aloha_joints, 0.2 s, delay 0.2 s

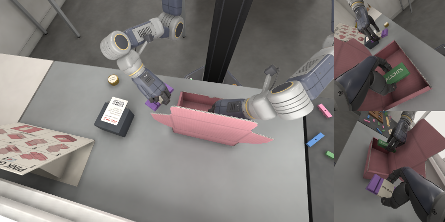R joints 13 21 4 93 38 -105 -70, 457 -196 127, 1 1 -100, 41 91 1, 47, tips 15 12 124, 24 73 125, 6 74 126, -10 43 57, -22 42 52. L joints 28 46 -63 77 68 -82 -54, 474 50 114, -4 6 -100, -2 100 6, 36, tips 15 -21 124, 24 -72 125, 7 -71 125, -11 -43 56, -22 -42 51. Torso joints 658. Base. Camera 713 -28 682, -34 -21 -92, -28 95 -11
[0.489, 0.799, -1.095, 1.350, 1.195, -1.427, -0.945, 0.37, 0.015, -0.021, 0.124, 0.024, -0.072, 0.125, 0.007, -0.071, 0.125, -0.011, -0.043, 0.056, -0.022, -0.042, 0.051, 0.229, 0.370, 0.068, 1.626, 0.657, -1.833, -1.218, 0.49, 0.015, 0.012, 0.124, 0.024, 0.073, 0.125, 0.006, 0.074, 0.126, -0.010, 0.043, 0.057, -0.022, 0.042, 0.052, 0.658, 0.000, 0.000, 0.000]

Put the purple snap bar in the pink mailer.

[0.485, 0.716, -1.144, 1.207, 1.168, -1.293, -1.085, 0.22, 0.016, -0.034, 0.122, 0.023, -0.064, 0.124, 0.006, -0.066, 0.123, -0.011, -0.043, 0.056, -0.022, -0.042, 0.051, 0.229, 0.370, 0.068, 1.626, 0.657, -1.833, -1.217, 0.33, 0.016, 0.025, 0.123, 0.023, 0.067, 0.124, 0.006, 0.068, 0.123, -0.010, 0.043, 0.056, -0.021, 0.041, 0.052, 0.659, 0.000, 0.000, 0.000]
